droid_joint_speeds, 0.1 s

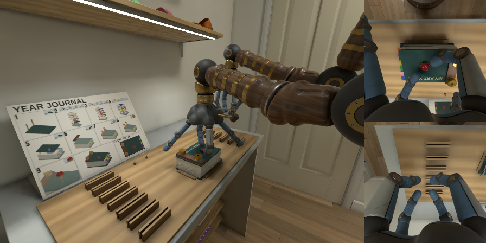R joints 35 11 -29 103 6 -113 -49, 589 -326 958, -1 0 -100, 71 71 0, 38, tips 0 -29 179, 29 0 179, 1 28 179, -28 0 178. L joints -41 8 15 93 -2 -102 -19, 540 0 876, -1 0 -100, -71 71 0, 38, tips 0 29 163, 144 0 159, 0 -29 162, -143 0 160. Torso joints 577. Base. Camera 249 504 1168, 59 -75 -30, -79 -61 -1

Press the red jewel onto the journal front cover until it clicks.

[0.00, 0.00, 0.00, 0.00, 0.00, 0.00, 0.00, 0.81, 0.000, 0.000, 0.000, 0.000, 0.000, 0.000, 0.000, 0.000, 0.000, 0.000, 0.000, 0.000, 0.00, 0.00, 0.00, 0.02, 0.00, -0.02, 0.00, 0.80, 0.000, 0.000, 0.000, 0.012, 0.000, -0.011, 0.000, 0.000, 0.000, 0.000, 0.000, 0.000, 0.000, 0.000, 0.000, 0.00]
